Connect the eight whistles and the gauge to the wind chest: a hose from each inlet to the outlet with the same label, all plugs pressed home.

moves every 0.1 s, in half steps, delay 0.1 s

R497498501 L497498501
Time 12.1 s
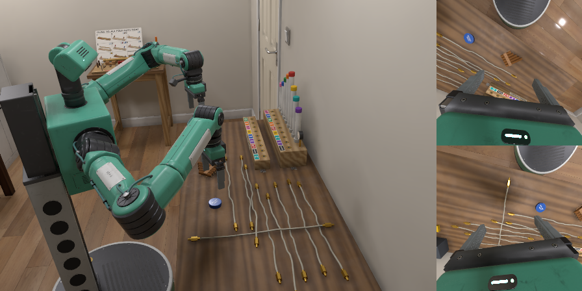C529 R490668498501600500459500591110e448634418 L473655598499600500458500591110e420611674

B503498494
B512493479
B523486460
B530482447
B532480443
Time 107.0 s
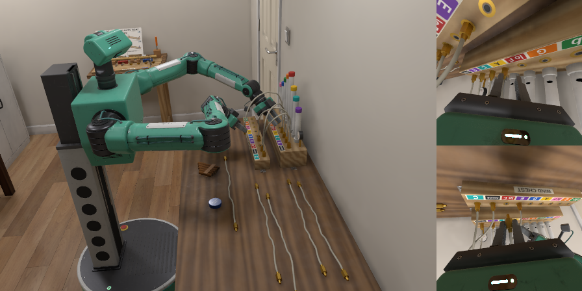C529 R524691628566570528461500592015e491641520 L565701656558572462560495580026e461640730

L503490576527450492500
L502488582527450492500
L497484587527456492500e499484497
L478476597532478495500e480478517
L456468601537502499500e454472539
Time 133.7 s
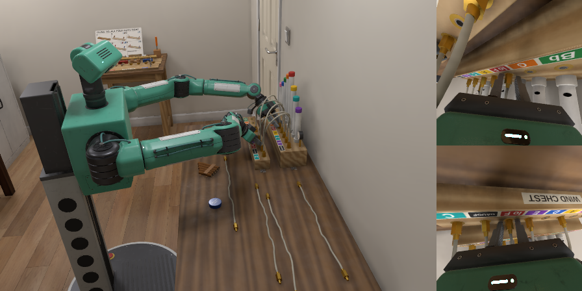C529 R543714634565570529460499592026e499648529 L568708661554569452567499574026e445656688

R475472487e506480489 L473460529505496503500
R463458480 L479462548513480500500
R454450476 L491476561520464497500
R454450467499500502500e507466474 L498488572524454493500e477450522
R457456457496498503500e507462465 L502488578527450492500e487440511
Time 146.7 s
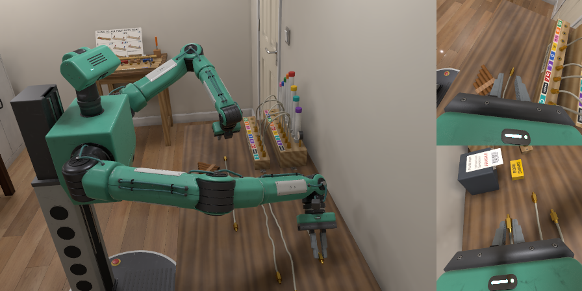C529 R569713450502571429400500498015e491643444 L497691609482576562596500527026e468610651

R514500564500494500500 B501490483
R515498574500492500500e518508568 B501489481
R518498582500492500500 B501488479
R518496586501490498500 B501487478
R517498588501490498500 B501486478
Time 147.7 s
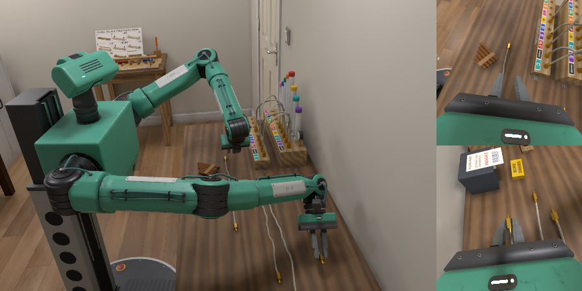C529 R569713450501571429400500498015e487649448 L508692579491576564599500513026e484610625

R503496533 B501495490
R501498519 B500497494
hold
hold
hold
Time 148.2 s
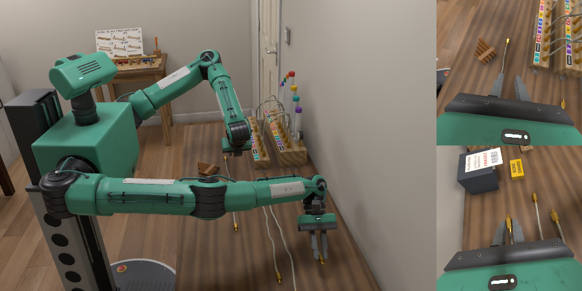C529 R569713450501571430400500498015e486651449 L509691574493576564599500511026e487610619

hold
hold
L526506493500502500500
L556516489500506500500
L586528482500508500500
L607536477501510498500e533532443
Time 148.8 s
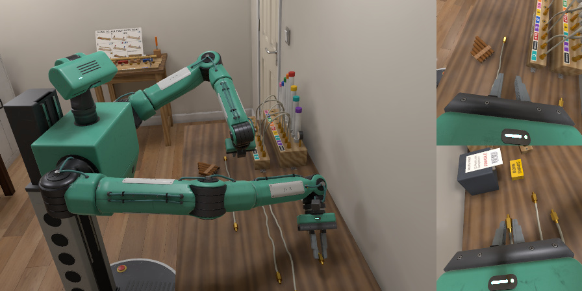C529 R569713450502571430400501498015e486651449 L514693573494576564600500509026e489612617

L620538475501512498500e534534432
L621538476503512499500e532540427
L621538476501512498500e530548426
L621540476501514498500e528554422
L617540476501514498500e526562417
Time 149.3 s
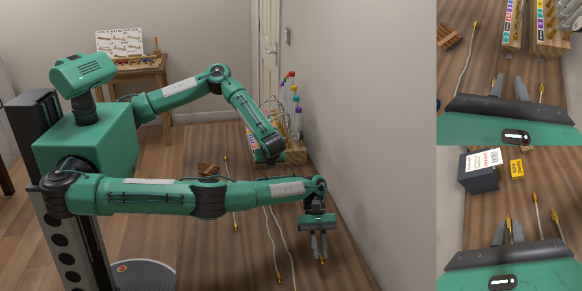C529 R569713450502571430400500498015e486651449 L544704567499576565600501501026e497621601

L611544479501512498500e522570416
L591546482e514570422
L566548487499506497500
L544546489
L531540494
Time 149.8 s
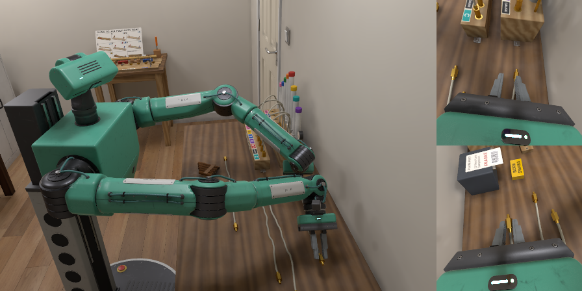C529 R569713450501571430400500498015e486651449 L570716563504575566600501493026e501637582

L516524495
hold
hold
L497496501
L498500504501500498500
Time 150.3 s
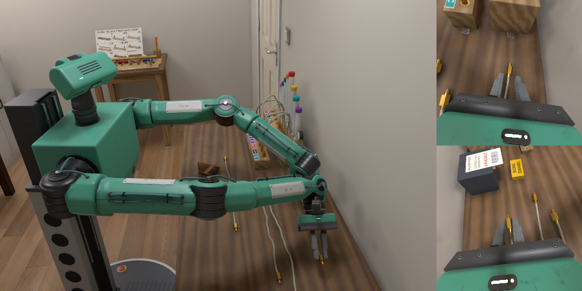C529 R569713450501571430400500498015e486650449 L574722562505575565600500492026e502643577

L500510518505500498500
L501522532510500498500e500538500
L502528535510498498500
L499526527507498499500
L498520512504500500500
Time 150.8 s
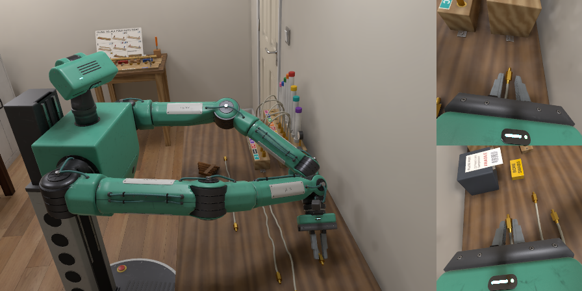C529 R569713450501571430400500498015e486651449 L575726567506572569600500492026e502648578

L498516504
L497510501
L496504500500500500474
hold
hold
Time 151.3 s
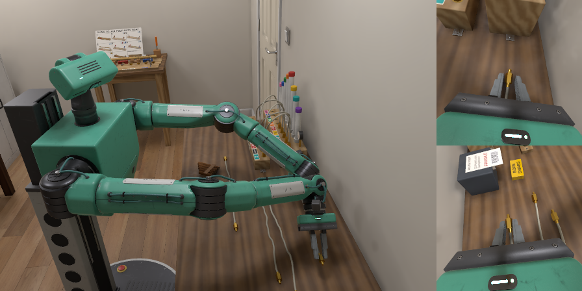C529 R569713450501571430400501498015e486651449 L575729569505570571600500492025e501651577

hold
hold
hold
R496494503509500500500 L497490496491500500500
R497492505522500501500 L498478492479500500500
R497486505538500500500 L498460487467500503500
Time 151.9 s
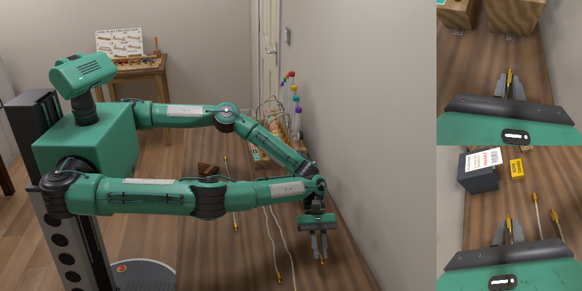C529 R569713450501572431400500498015e486650449 L575729568505572570600500492015e501651578

R495484504547500500500 L496448482458500503500
R497478505555500499500 L495438475451500503500
R495478509559502500500 L493436467446500503500e494464562
R488476519558508497500 L487436468446498503500
R477476535555516491500 L477438472446494499500
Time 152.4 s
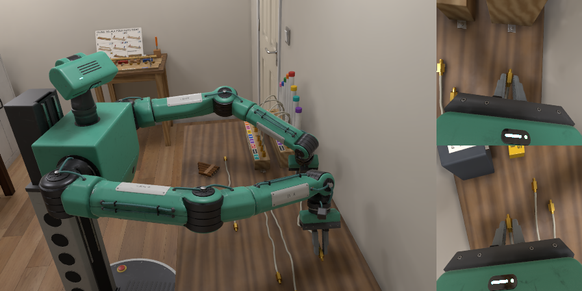C529 R569709452501594467400501498015e483647431 L575717563503592538600500493015e500640596

R461474556545528483500e471500421 L454446480451484494500
R445472573537538481500 L431456489456474490500
R437470584531544480500 L413466497460466486500
R436474586529546479500 L405474504463462485500e442498619
R440474588529548479500 L403478508465460486500e434498612
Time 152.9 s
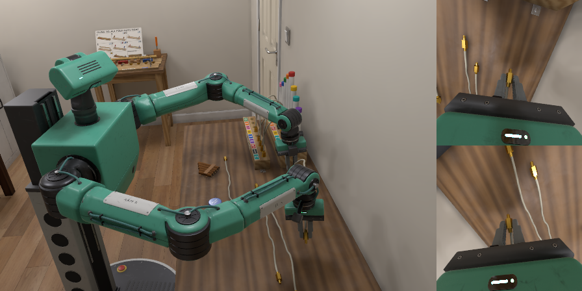C529 R559703467513599503404512526015e475647411 L562704558509600498599491511015e491634624

R439476590529548479500 L405478513465460486500
R440474593529546479500 L406478520467462485500
R438474596530546477500 L407476526465462484500
R440472595530546477500e503506506 L410474529465460484500
R440472595529546479500e513506523 L418472536465460484500
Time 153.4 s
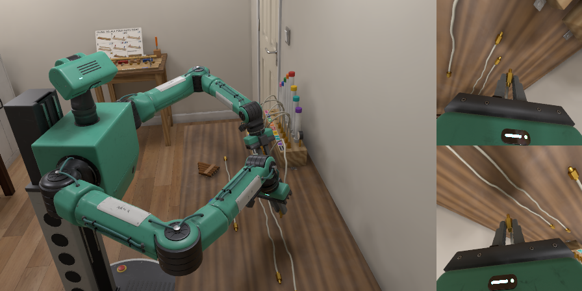C529 R543697490537591518427517566015e470649403 L538698562529592474587486548015e471636653

R441472593529546479500e520514535 L436464548467462485500
R441474593529548479500e527522551 L456460558467462485500
R446474585527544478500e530520559 L479456561469466486500
R453478572524538481500e529524565 L496458559473470488500
R464480551518530487500e522518552 L507464547481478490500
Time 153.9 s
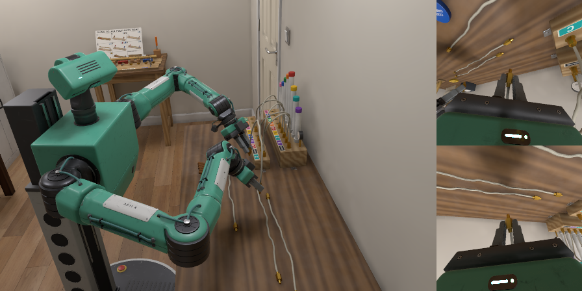C529 R528690515562576519462507592015e476652413 L524689575552577463563494577015e443641672

R475488534514520491500 L508474532488486493500
R487494516507510495500 L503486515493492496500
hold
hold
L499498497
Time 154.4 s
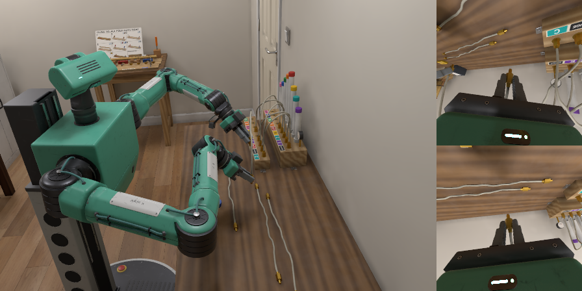C529 R523688524570569516478500597015e479655422 L525683583561570462553501585015e433643676

hold
hold
R497498496 L497498496
R497498494 L497496494
hold
hold
